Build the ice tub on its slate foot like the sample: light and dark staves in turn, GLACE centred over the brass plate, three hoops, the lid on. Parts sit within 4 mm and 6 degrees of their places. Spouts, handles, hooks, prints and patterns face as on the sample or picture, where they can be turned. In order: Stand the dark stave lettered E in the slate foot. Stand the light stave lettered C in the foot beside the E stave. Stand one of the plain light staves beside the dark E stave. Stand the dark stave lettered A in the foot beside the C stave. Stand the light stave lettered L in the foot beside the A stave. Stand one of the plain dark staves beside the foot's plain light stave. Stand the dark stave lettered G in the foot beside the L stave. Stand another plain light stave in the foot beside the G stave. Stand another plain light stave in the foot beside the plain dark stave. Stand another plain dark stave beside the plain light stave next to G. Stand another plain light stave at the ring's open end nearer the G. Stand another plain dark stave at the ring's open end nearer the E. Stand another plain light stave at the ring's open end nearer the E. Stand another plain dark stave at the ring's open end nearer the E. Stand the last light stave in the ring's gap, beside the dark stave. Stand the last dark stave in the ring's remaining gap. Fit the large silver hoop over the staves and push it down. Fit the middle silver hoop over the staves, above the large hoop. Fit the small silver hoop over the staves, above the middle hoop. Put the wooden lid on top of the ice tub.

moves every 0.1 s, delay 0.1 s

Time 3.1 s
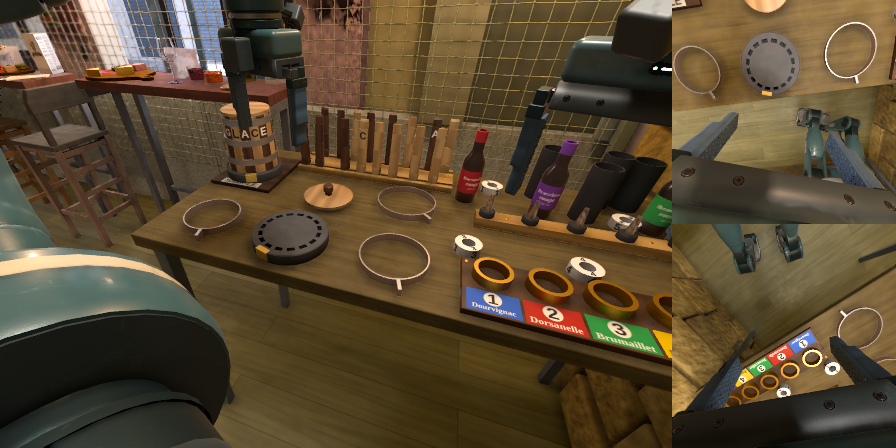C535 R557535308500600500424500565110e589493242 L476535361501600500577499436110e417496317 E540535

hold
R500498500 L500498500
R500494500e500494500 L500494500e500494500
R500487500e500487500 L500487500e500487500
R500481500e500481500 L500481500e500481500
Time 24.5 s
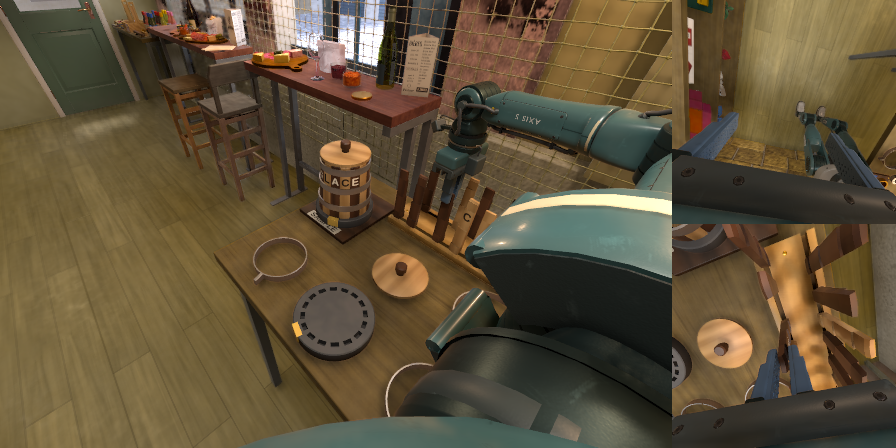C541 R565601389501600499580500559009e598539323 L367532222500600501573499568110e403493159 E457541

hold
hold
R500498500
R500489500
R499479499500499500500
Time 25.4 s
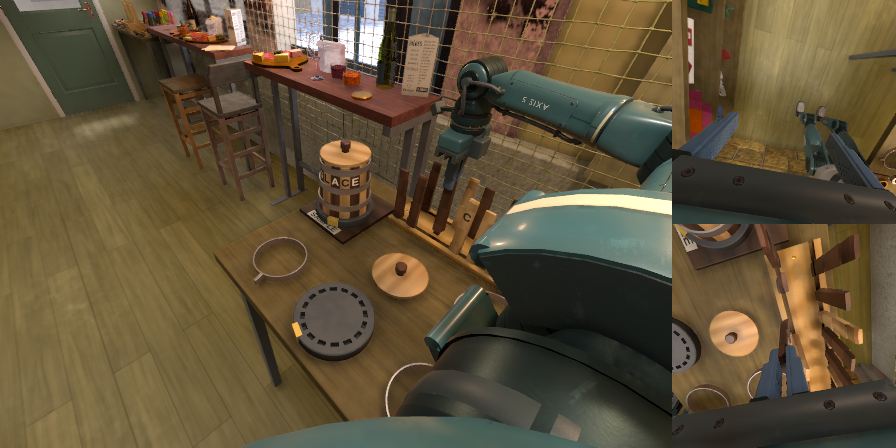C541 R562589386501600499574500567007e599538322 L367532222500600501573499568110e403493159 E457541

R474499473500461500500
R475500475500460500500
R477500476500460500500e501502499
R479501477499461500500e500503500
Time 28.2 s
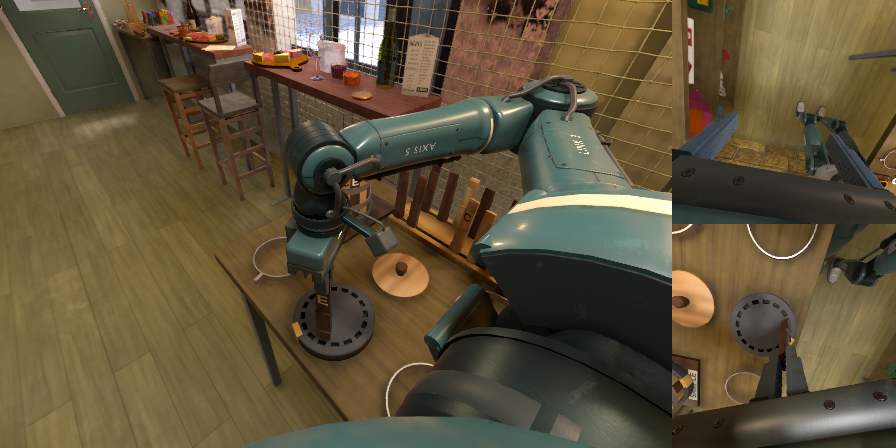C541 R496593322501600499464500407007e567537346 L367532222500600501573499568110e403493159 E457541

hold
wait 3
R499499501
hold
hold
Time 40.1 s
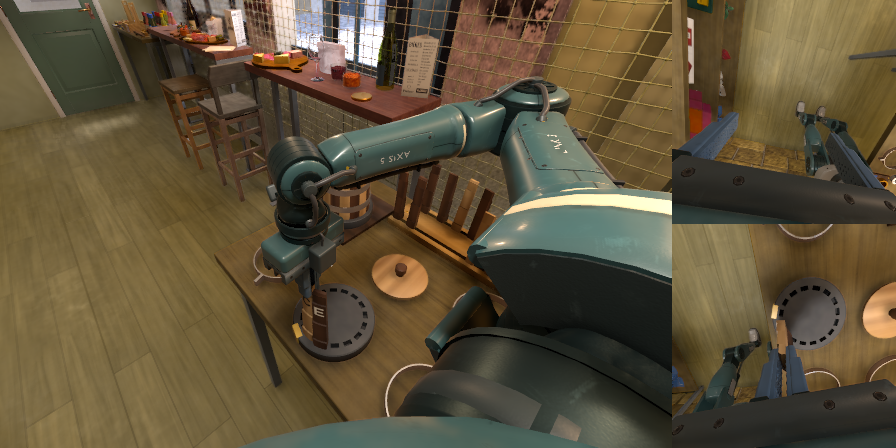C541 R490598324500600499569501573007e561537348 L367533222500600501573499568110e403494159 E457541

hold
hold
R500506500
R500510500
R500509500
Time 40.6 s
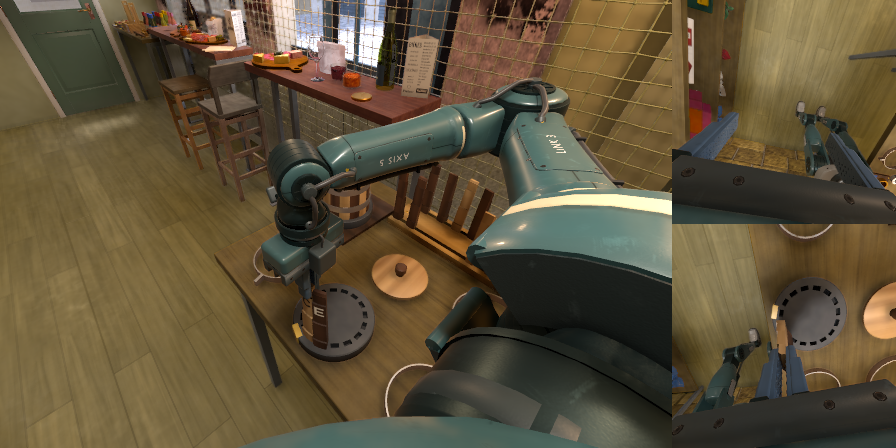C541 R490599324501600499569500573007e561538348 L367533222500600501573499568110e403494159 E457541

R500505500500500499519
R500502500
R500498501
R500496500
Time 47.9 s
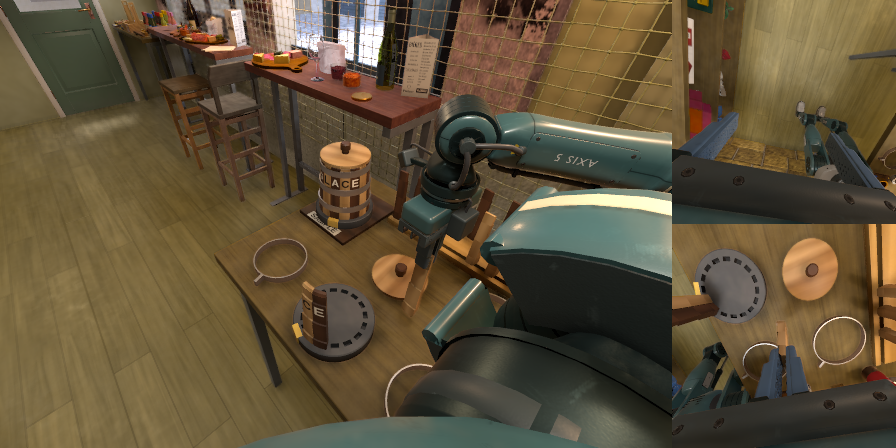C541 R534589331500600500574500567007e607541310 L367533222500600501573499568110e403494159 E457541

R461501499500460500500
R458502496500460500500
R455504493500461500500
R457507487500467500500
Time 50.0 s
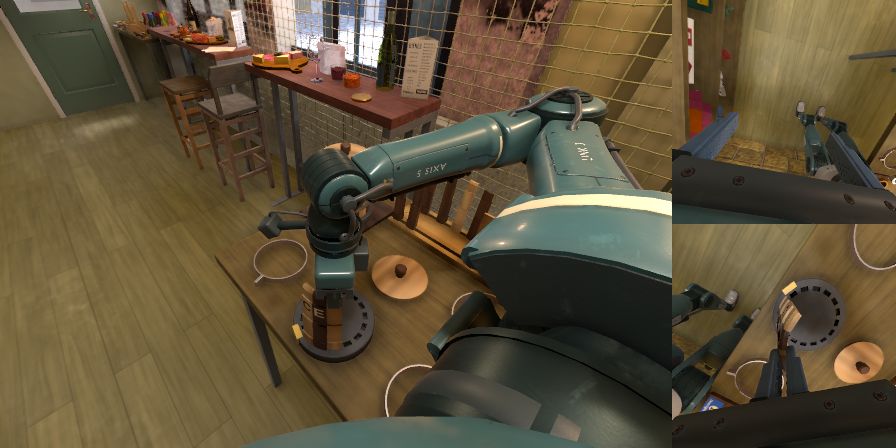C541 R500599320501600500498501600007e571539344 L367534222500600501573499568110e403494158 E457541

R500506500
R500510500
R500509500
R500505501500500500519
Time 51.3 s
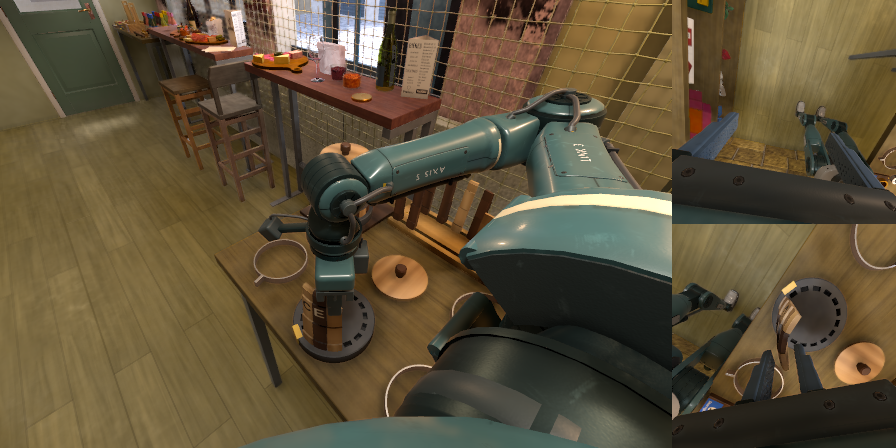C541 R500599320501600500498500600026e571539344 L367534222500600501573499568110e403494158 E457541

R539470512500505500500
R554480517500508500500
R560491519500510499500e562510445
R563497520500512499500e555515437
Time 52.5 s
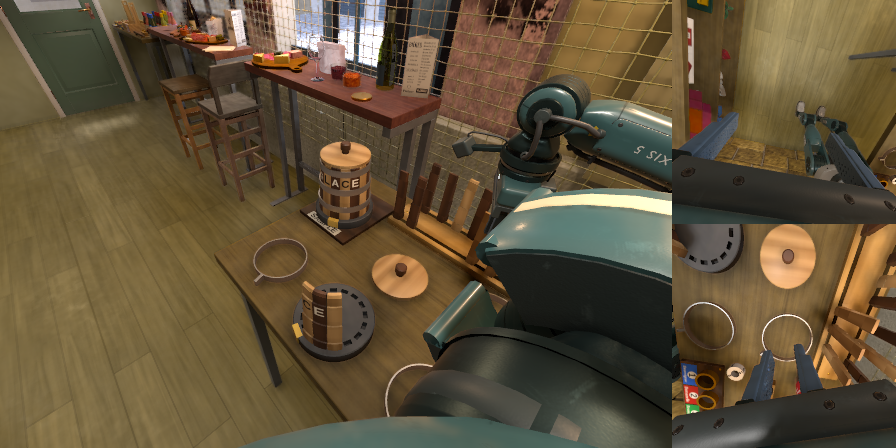C541 R568586341500600499543501590026e615542285 L367533222500600501573499568110e403494159 E457541

R562501521500513499500e502500488
R563502521501513499500e500499497
R563503521501512499500e500499501
R562507521500511499500e499499509
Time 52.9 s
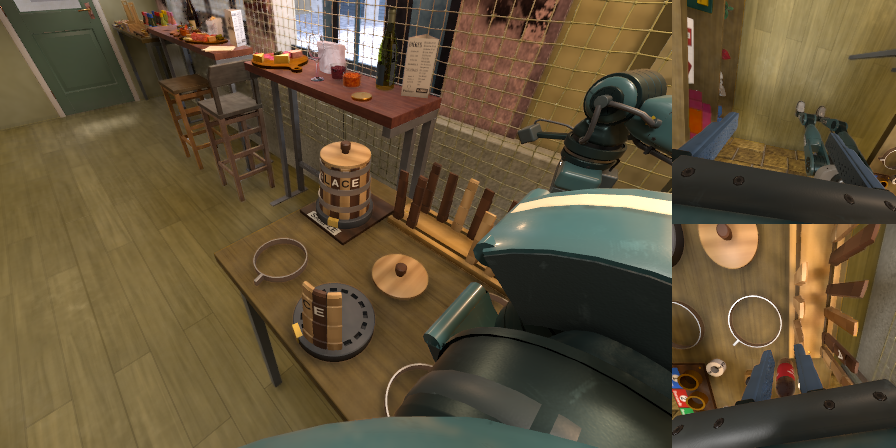C541 R595586350500600499560501580026e616542280 L367533222500600501573499568110e403494159 E457541

R558513520500509499500
R544522517501506499500
R530530511
R515529507
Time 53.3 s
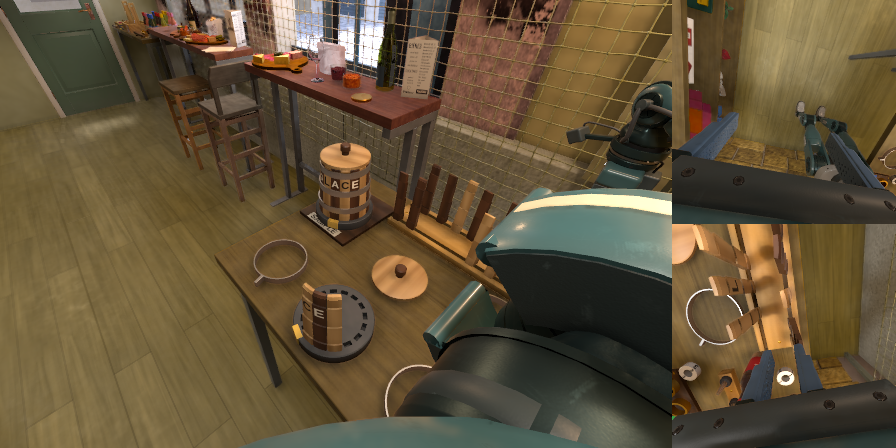C541 R618593357499600499570501571026e616543283 L367534222500600501573499568110e403494158 E457541

R504523504500500499500e499509504
R499514502e499507502
Re500501501
R500500500
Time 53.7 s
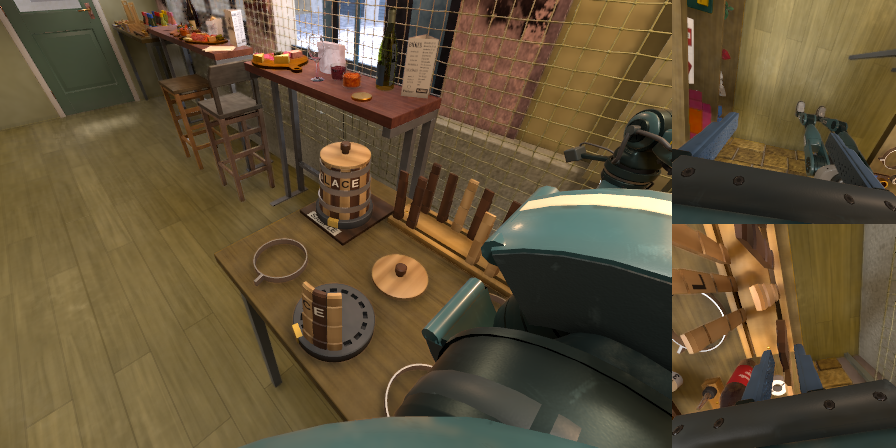C541 R622602359500600499571501571026e615545285 L367533222500600501573499568110e403494158 E457541

hold
hold
hold
R499500501500500500474
hold
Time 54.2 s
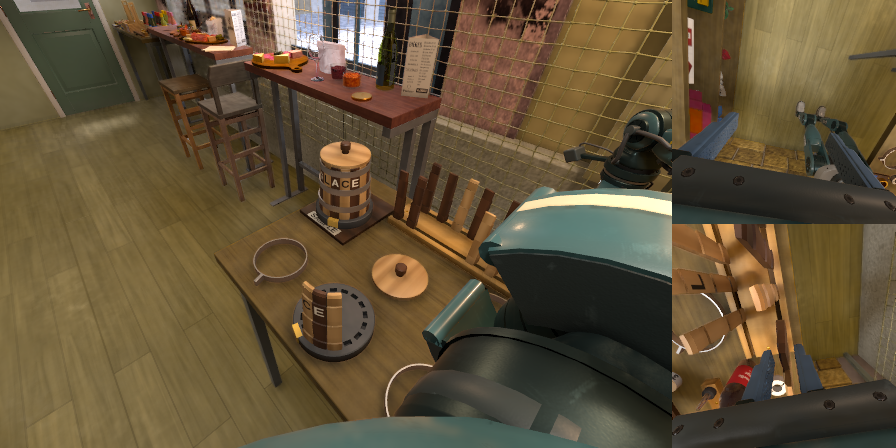C541 R622602359500600499571500571026e615544285 L367533222500600501573499568110e403494159 E457541

hold
hold
hold
hold
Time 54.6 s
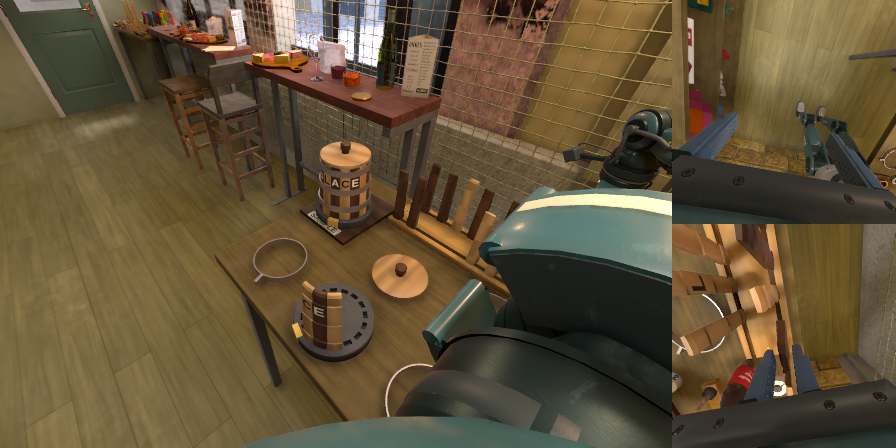C541 R622602359500600499571500571017e615544285 L367533222500600501573499568110e403494159 E457541

hold
hold
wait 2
R500491500
R500480499
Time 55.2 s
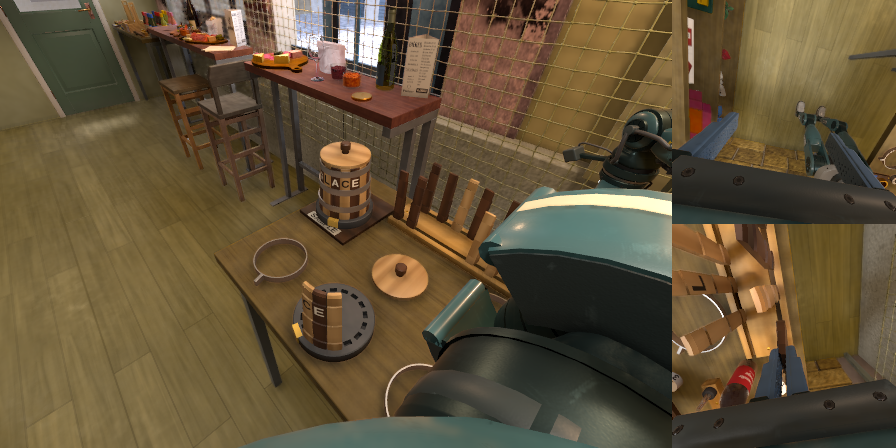C541 R622602359500600499571500571007e615544285 L367533222500600501573499568110e403494159 E457541

R496468491
R491464481e502495482
R480474467500502500500e503500469
R469491457500504500500e501504460
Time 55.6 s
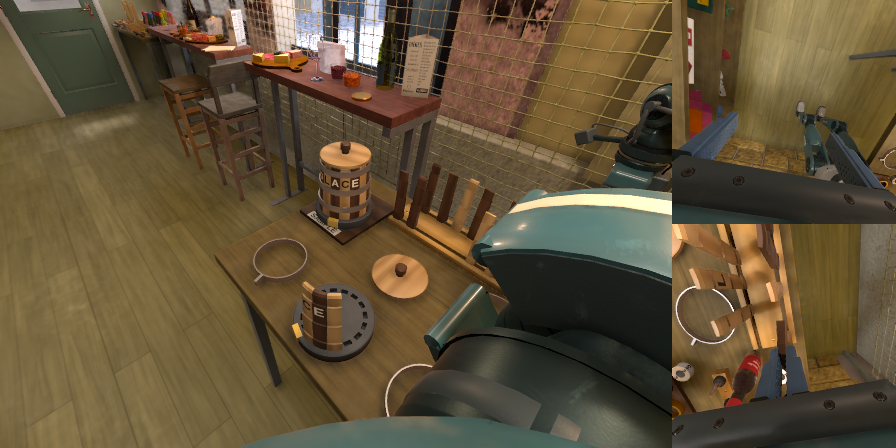C541 R620590355501600499571500571007e616542281 L367533222500600501573499568110e403494158 E457541

R459499455499504500500e499506460
R452500460500504501500e497502467
R446502469499505501500e498503481
R442502480499505501500e500501497
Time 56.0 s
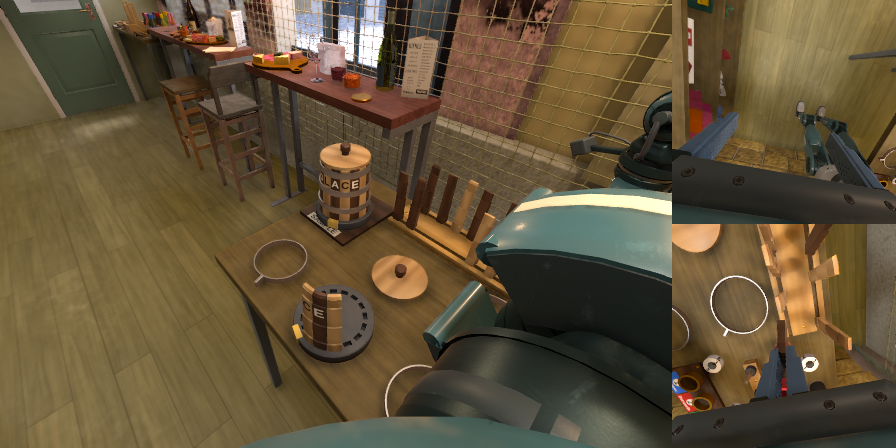C541 R604588338501600500574499567007e616544265 L367534222500600501573499568110e403494158 E457541

R439502491499505501500e502500515
R437501499500506501500e502500531
R437501503500506501500e500498544
R437502505500505501500e498496552
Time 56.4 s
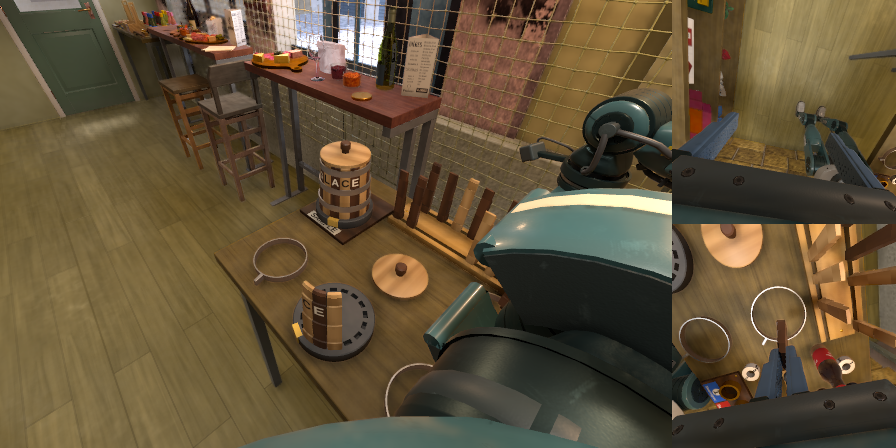C541 R578587333501600500580499560007e616543270 L367532222500600501573499568110e403494159 E457541

R436502506500505501500e493495561
R436502506500506501500e486495567
R437501506500506501500e479495569
R438501505500506501500
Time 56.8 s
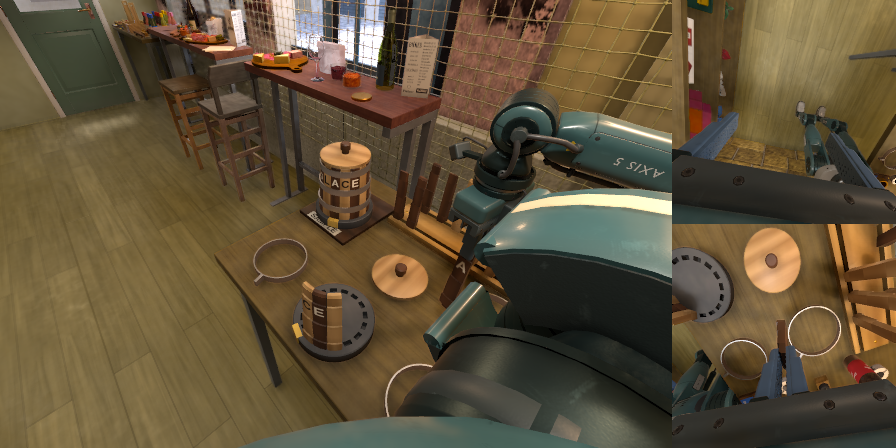C541 R551588335501600499584499554007e613541295 L367533222500600501573499568110e403494159 E457541

R438501505500506501500
R436501505500505501500
R436501505500505501500
R437501504500505500500
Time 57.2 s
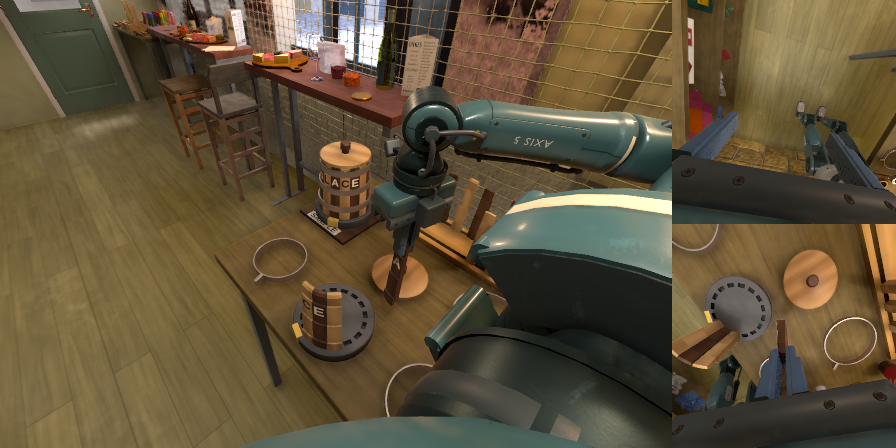C541 R525589337501600499588499547007e598538324 L367533222500600501573499568110e403494159 E457541

R438504498500504500500e440496543
R441507492500503501500e443495534
R453508486500502501500e452500524
R466509481e462501515
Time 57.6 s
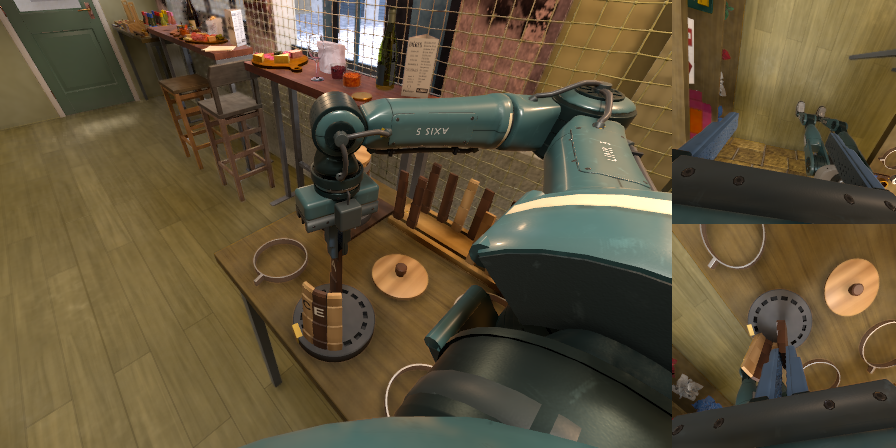C541 R499591337501600499591499541007e572537343 L367533222500600501573499568110e403494159 E457541

R478509482e473503510
R486507486e482503505
R493504492e491502502
Re498501501
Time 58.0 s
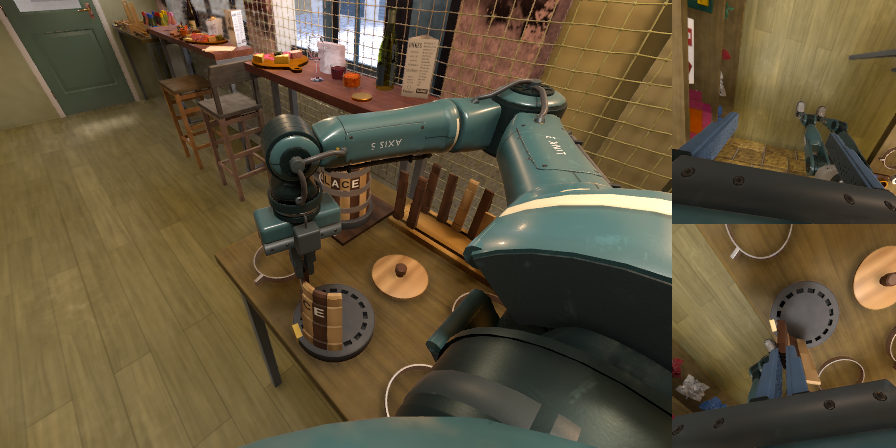C541 R487594330501600499591499541007e560538348 L367533222500600501573499568110e403494159 E457541

hold
hold
R500502500
R500503499
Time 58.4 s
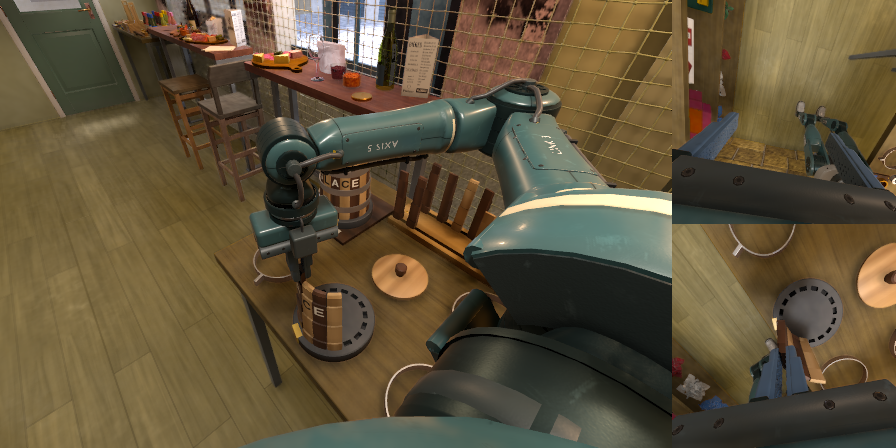C541 R487595329501600499591500541007e559538348 L367533222500600501573499568110e403494159 E457541

R500505499
R500506500
R500506500
R500506500
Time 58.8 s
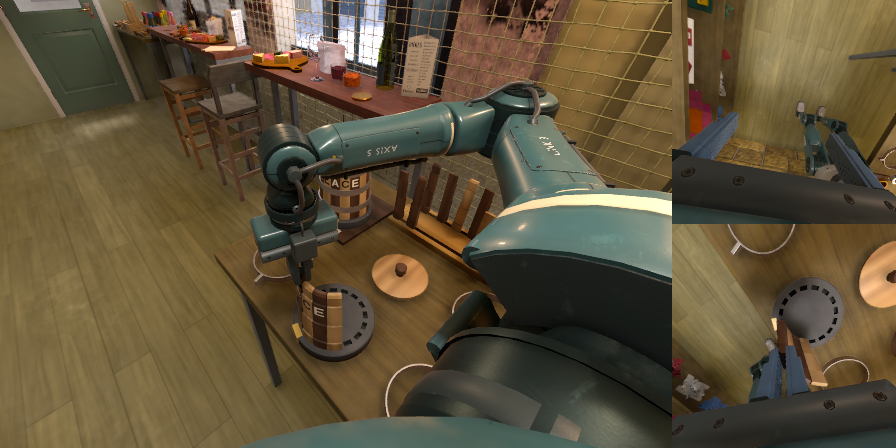C541 R487597329501600499591499541007e559539349 L367533222500600501573499568110e403494159 E457541

R500505500
hold
hold
hold
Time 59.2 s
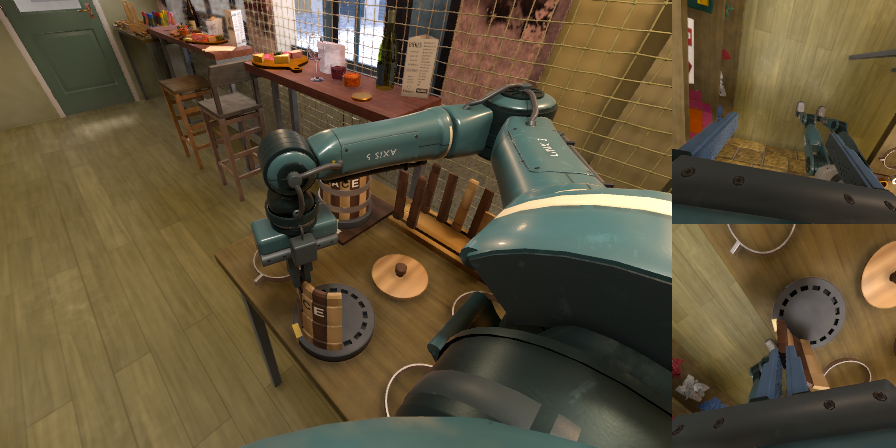C541 R487598329501600499591500541007e558539349 L367533222500600501573499568110e403494159 E457541

R500505500
R500509500
R500510500
R500508501
R501507500
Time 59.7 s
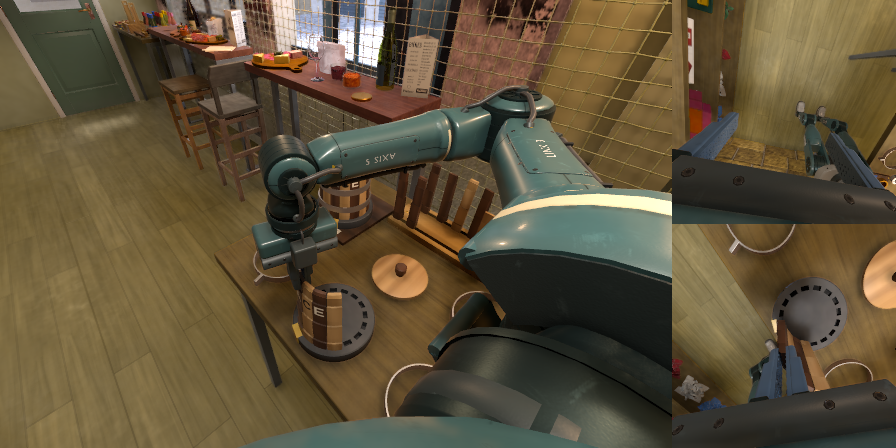C541 R487600329501600499591499541007e558540349 L367533222500600501573499568110e403494159 E457541

hold
hold
R500504500
R500501500500500500519
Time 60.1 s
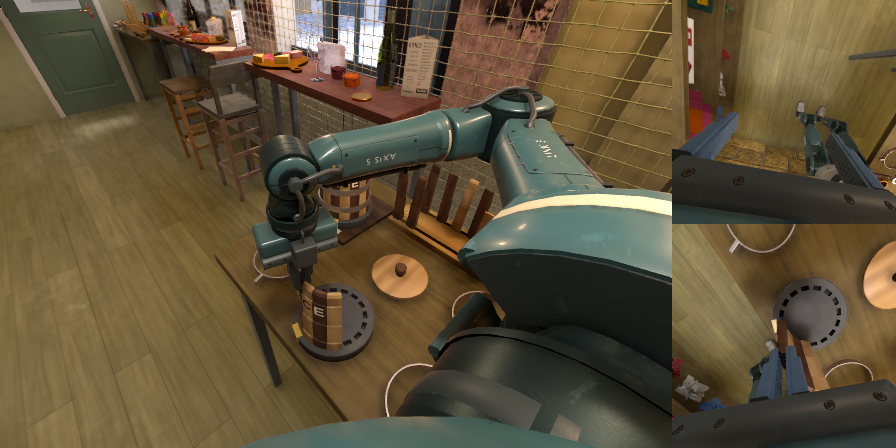C541 R487600329501600499591500541007e558540349 L367533222500600501573499568110e403494159 E457541

hold
R500500500
hold
hold
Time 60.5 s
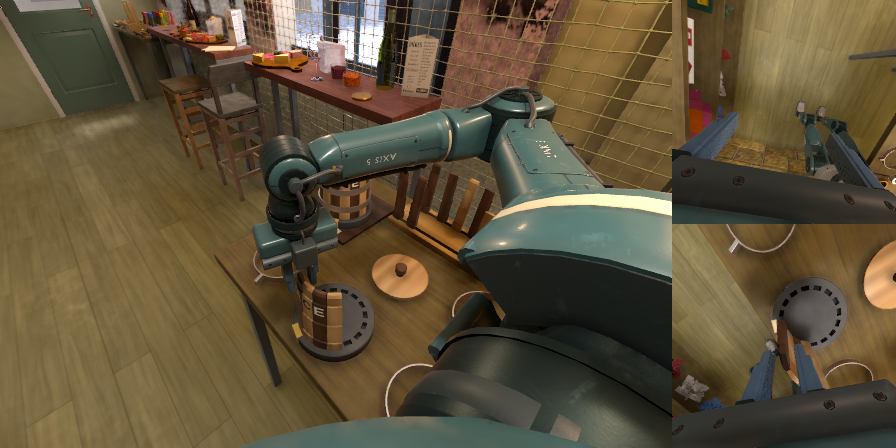C541 R487600329501600499591500541026e559540348 L367533222500600501573499568110e403494159 E457541

hold
R501488500
R504476501
R518469506500499500500
R535469512500498499500
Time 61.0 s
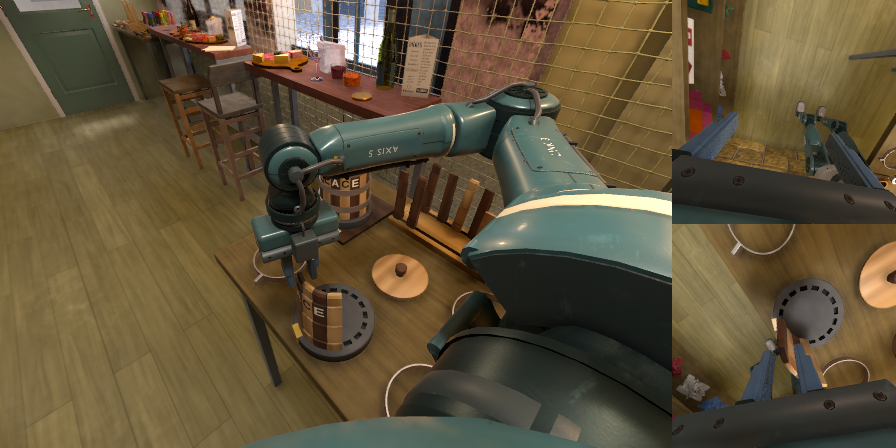C541 R487595329501600499591500541026e560539348 L367533222500600501573499568110e403494159 E457541

R549478516500497500500
R557490518500495500500
R559498519500494499500
R559500519500494499500
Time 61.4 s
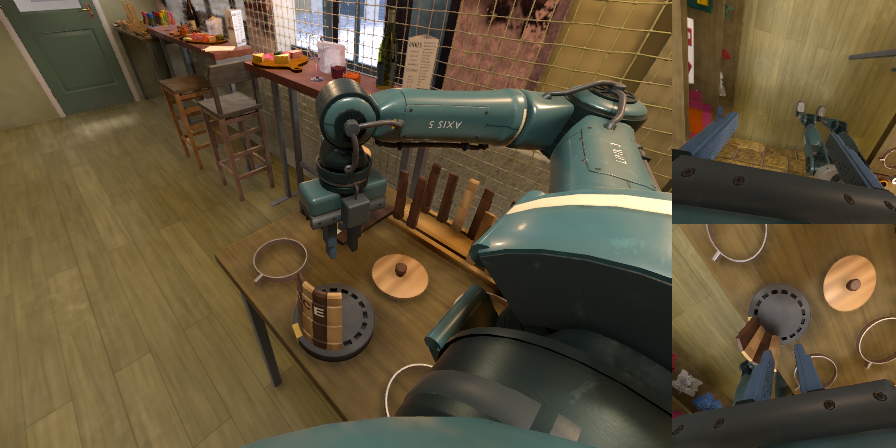C541 R506585335500600499589500545026e581537339 L367533222500600501573499568110e403494159 E457541

R559501519500494500500
R560502519500494500500e541506452 Le500500500
R560502520500494499500e532509454
R559501520500493499500
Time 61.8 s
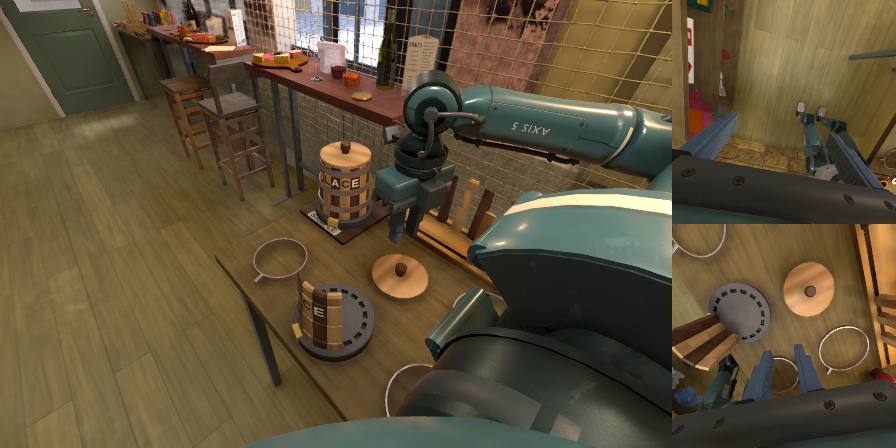C541 R532586343500600499585501553026e602539319 L367533222500600501573499568110e403494159 E457541

R559501519501493499500
R560501519501494500500
R559502519500494500500e511503470
R559504520500494499500e507505478
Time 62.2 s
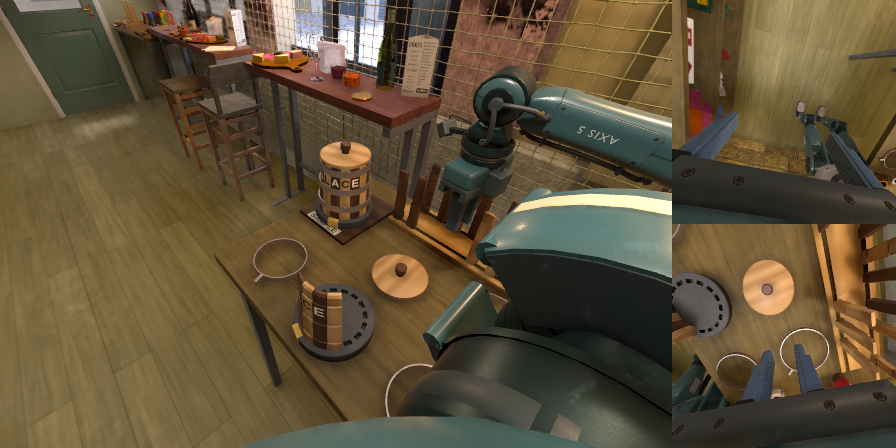C541 R557586351500600499580501560026e611541301 L367533222500600501573499568110e403494159 E457541

R557509520500495499500
R554514518500495499500
R541522513
R525529509e501502496
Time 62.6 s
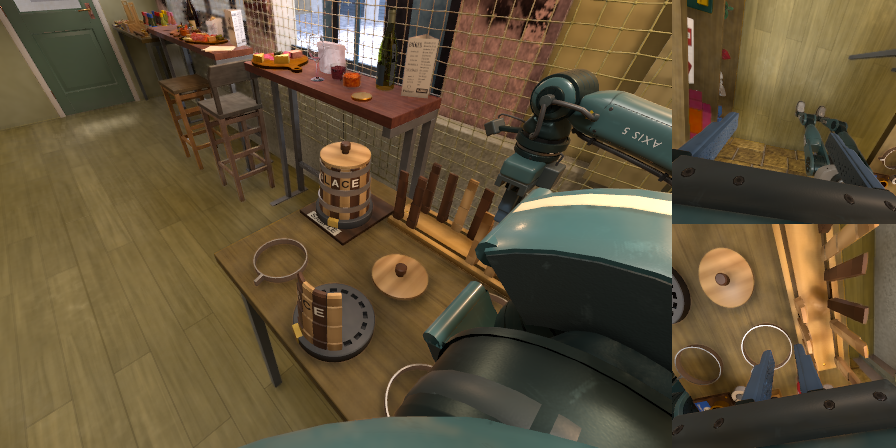C541 R582590359500600498575501566026e614541293 L367533222500600501573499568110e403494159 E457541

R511528505e500505499
R503522502
R500512501501500500500
R499504500
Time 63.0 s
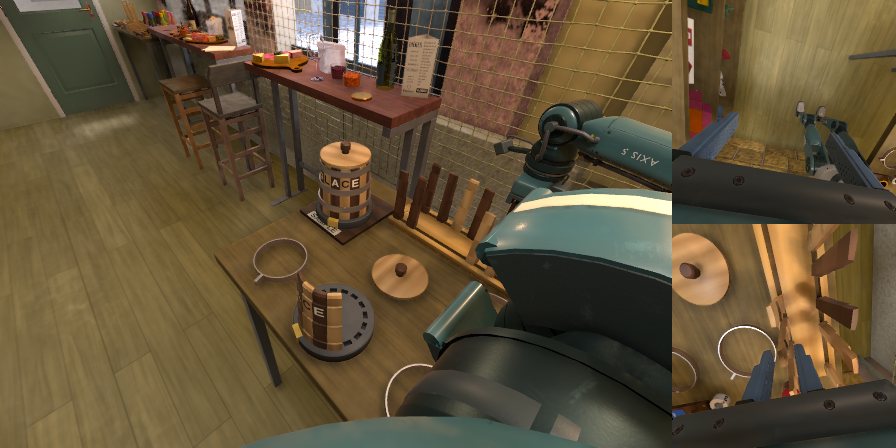C541 R589601362500600499574501567026e614542292 L367533222500600501573499568110e403494159 E457541

hold
hold
R500500500500500500474
hold
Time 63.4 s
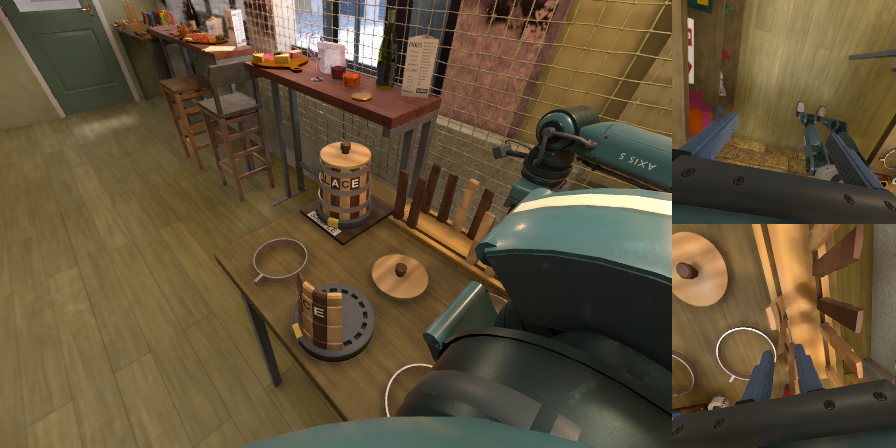C541 R589602362500600499574500567026e614543292 L367533222500600501573499568110e403494159 E457541

hold
hold
hold
hold
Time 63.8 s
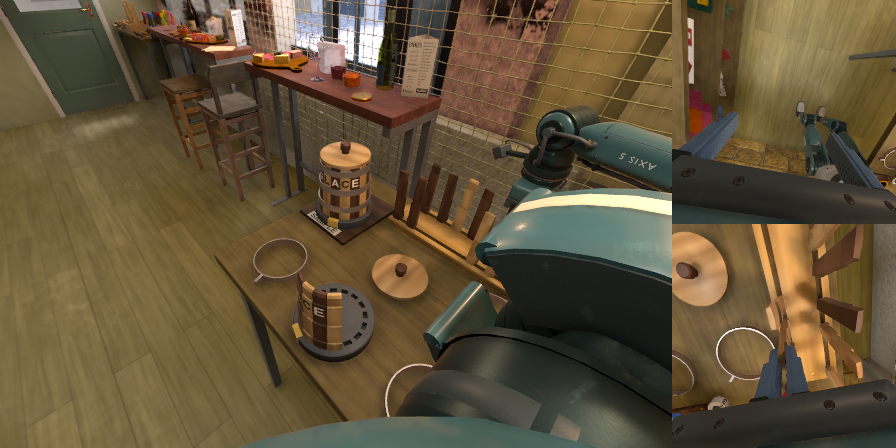C541 R589602362500600499574500567007e614543292 L367533222500600501573499568110e403494159 E457541

R500498500
R500490500
R498479498
R491469492500496500500e501500496
R481464484500490500500
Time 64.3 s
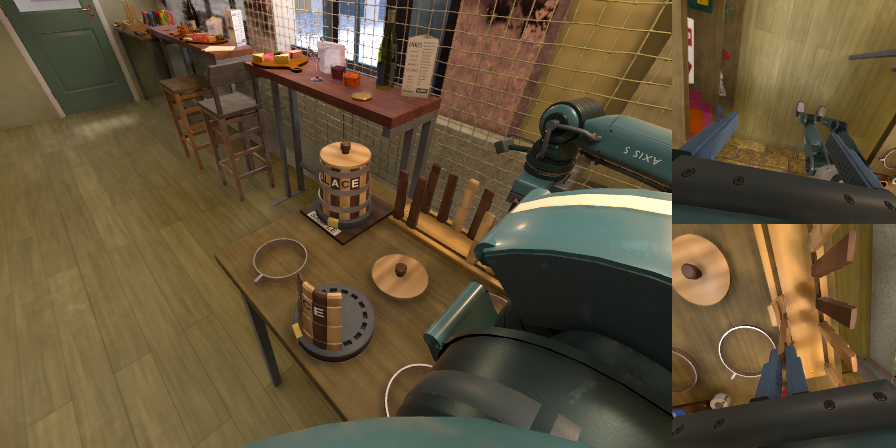C541 R589598361500600499574500567007e614542291 L367533222500600501573499568110e403494158 E457541

R465476476500478500500
R452491472500468500500e500499500
R447500478500462500500e497502511
R447502486499460500500e493501525
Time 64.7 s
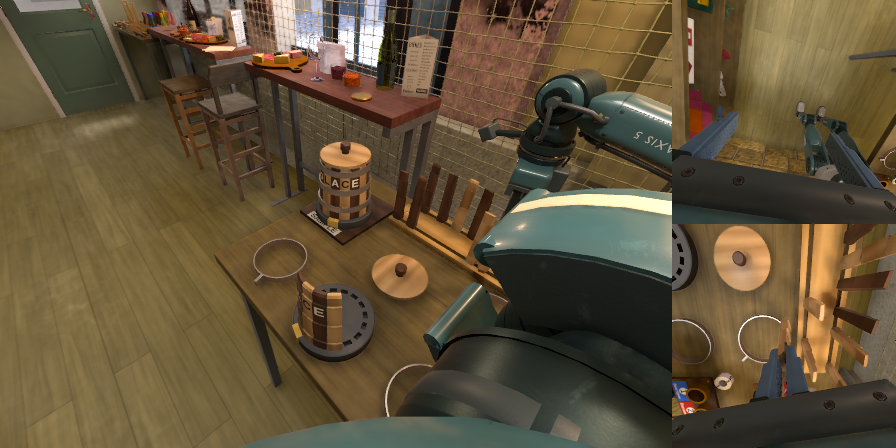C541 R575587353500600500551500586007e615541290 L367533222500600501573499568110e403494159 E457541

R449502493499460500500e490497533
R451502495499460500500e488498535
R452501497500460501500e484497537
R452501497500460501500e481496539
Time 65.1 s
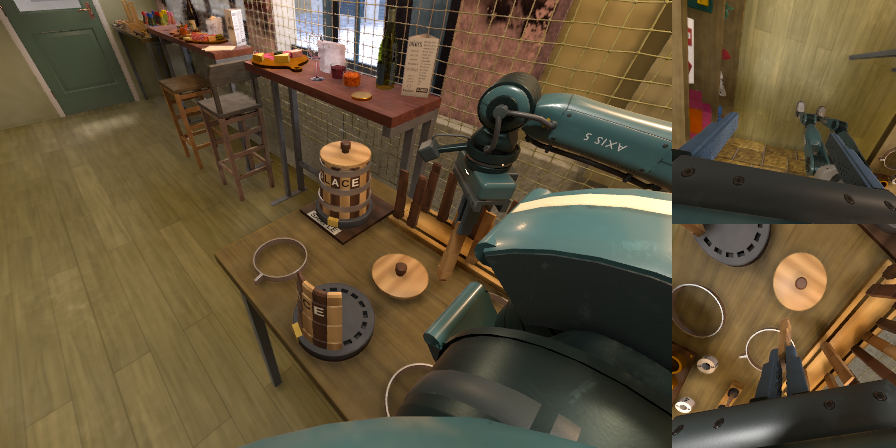C541 R553588348501600499494501600007e611541302 L367533222500600501573499568110e403494159 E457541

R453501498500460500500
R453501498500460500500
R452501498500461500500
R450501498500461501500
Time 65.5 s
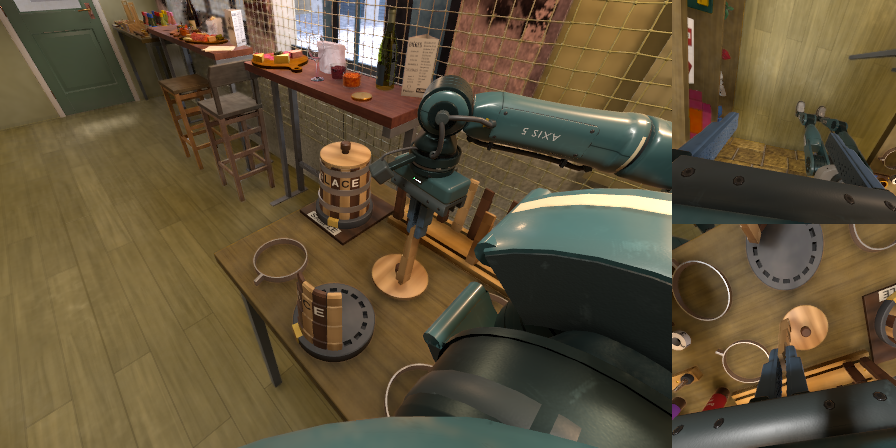C541 R533588347501600499439501579007e602539319 L367533222500600501573499568110e403494159 E457541

R448501498500461501500
R444502497500460500500
R441504493500462500500e447496537
R441506487500466500500e444496532
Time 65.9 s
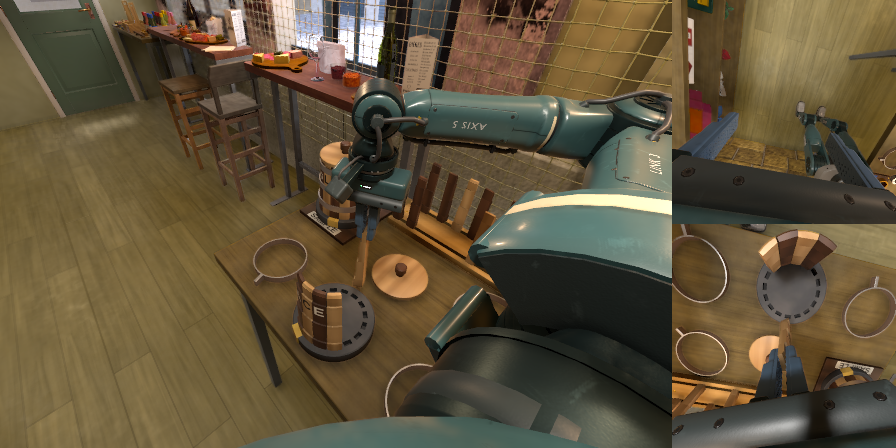C541 R511589346501600500405501532007e584537336 L367533222500600501573499568110e403494159 E457541

R451509481500478500500e453497523
R464510478500490501500
R476509480
R485507485
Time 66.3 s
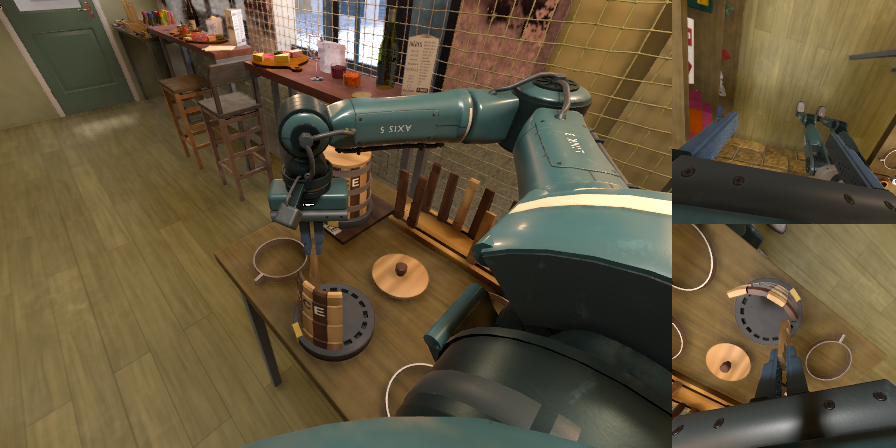C541 R490592339501600500400501498007e564536347 L367532222500600501573499568110e403493159 E457541

R493504492
hold
R500500500
hold
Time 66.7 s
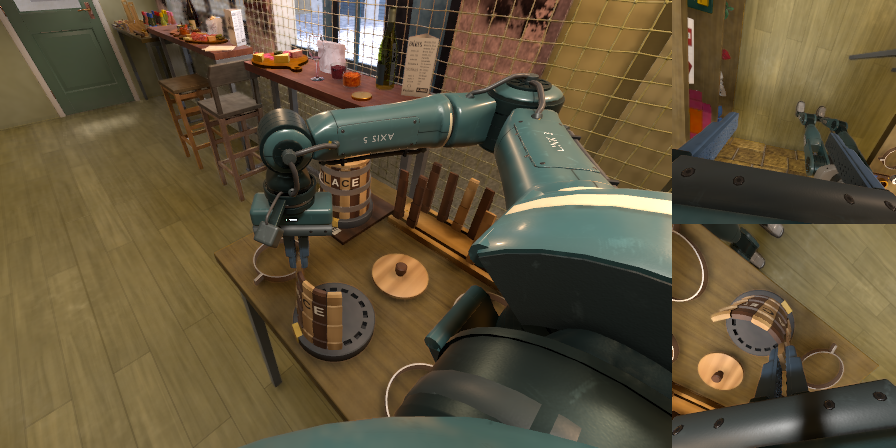C541 R486594335500600500400500497007e559537348 L367532222500600501573499568110e403493159 E457541

R500500500
R500502499
R500504499
R500506499
R500506499
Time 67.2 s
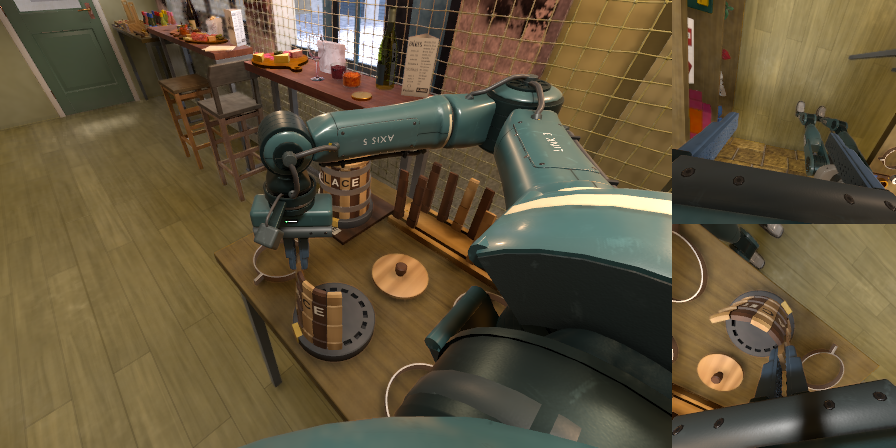C541 R486595335500600500400500498007e559537348 L367532222500600501573499568110e403493159 E457541

R500507500
R500507500
hold
hold
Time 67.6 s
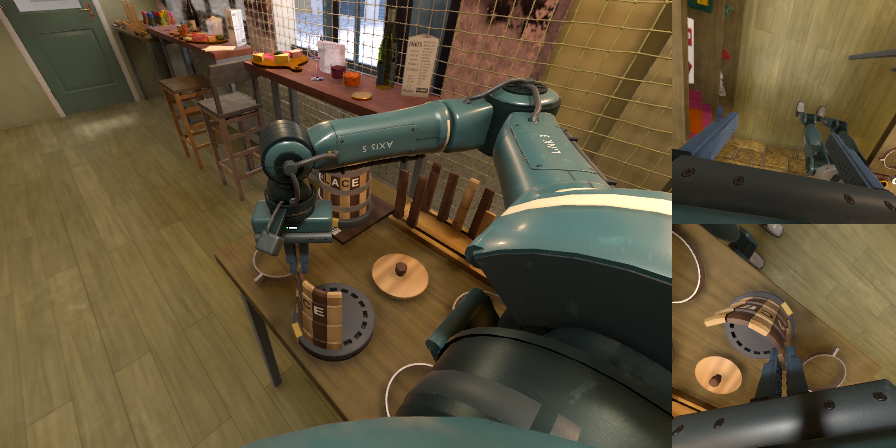C541 R486598334500600500400500498007e559538349 L367532222500600501573499568110e403493159 E457541

R500502500
hold
R500503500
R500507500
R500510500
R500508500
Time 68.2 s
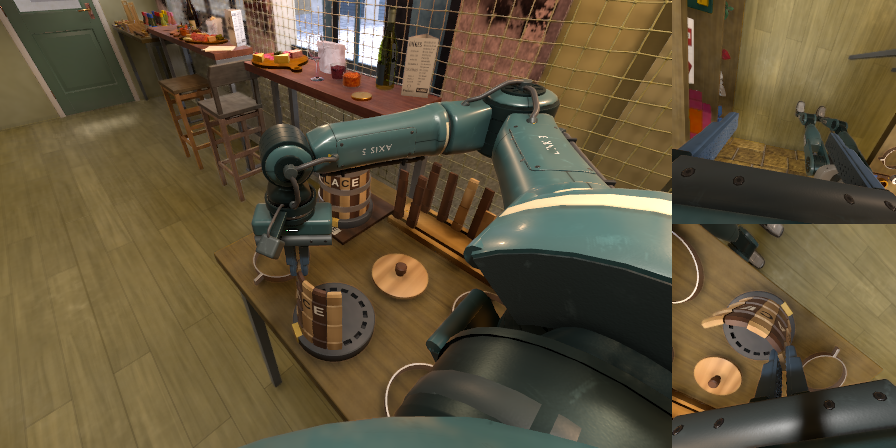C541 R486599334500600500400500498007e559538349 L367532222500600501573499568110e403493159 E457541

R500505500500500500519
R500502500
R500499501
R500496501500500500500
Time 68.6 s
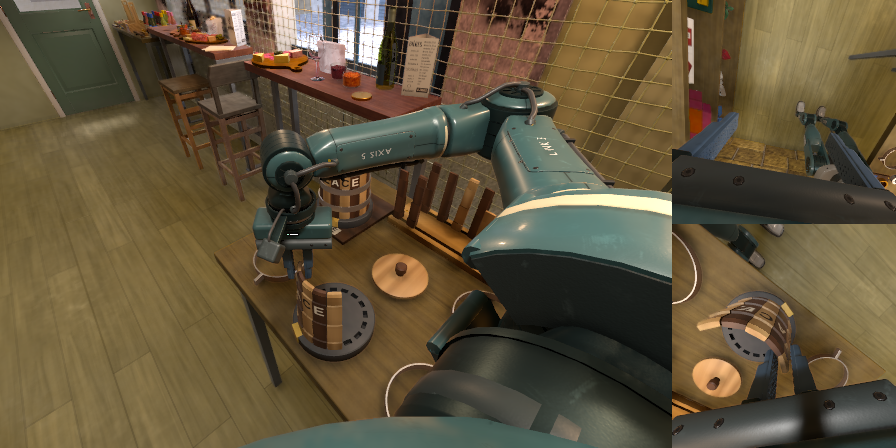C541 R486600334501600500400501498022e558539348 L367532222500600501573499568110e403493159 E457541

hold
hold
R500500500
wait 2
R500488500
